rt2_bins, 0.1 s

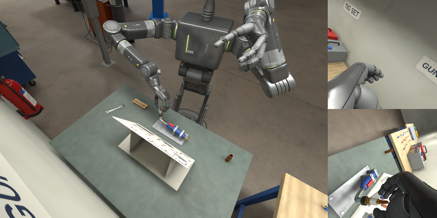R 416 -81 185, 40 -4 -92, 0 100 -4, 29, tips 15 25 124, 21 69 125, 3 68 125, -13 68 121, -27 71 110. L 488 167 644, 73 -58 -35, -64 -77 -5, 82, tips 15 2 124, 21 -94 126, 4 -96 125, -12 -96 122, -28 -97 106. Base. Camera 916 159 878, -57 -25 -79, -42 91 1

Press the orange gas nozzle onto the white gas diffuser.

0 126 125 140 128 128 128 178 128 128 128 128 128 128 128 128 128 128 128 128 128 128 128 127 140 111 137 138 116 92 128 125 128 128 131 128 128 131 128 128 131 128 129 131 130 128 128 128
